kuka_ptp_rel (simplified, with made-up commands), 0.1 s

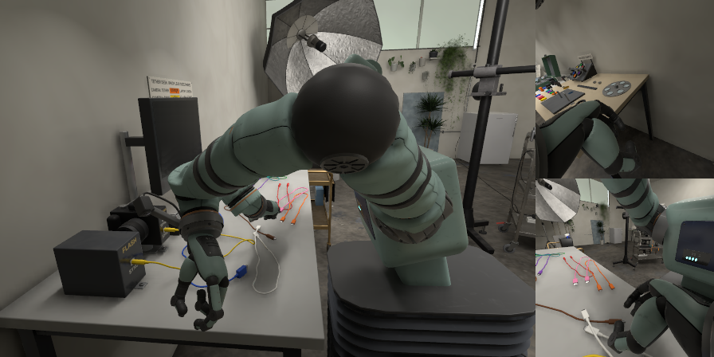R joints 131 18 -105 91 -106 145 15, 403 -58 87, 32 -59 -74, -88 -47 0, 14, tips 14 20 91, 14 58 92, 5 36 62. L joints 150 80 -138 118 -133 137 -29, 441 408 143, 29 41 -87, 82 -57 0, 13, tips 14 -22 90, 14 -57 92, 5 -37 62. Torso joints 133. Base. Camera 301 702 423, 10 -96 -27, -99 -10 -2

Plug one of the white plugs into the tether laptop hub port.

R: PTP_REL {A1 -0.03, A2 0.09, A3 0.02, A4 0.10, A5 -0.01, A6 -0.05, A7 0.05}
L: PTP_REL {A1 -0.01, A2 -0.09, A3 0.05, A4 -0.01, A5 0.04, A6 0.04, A7 0.02}
L: GRIP(13.0)
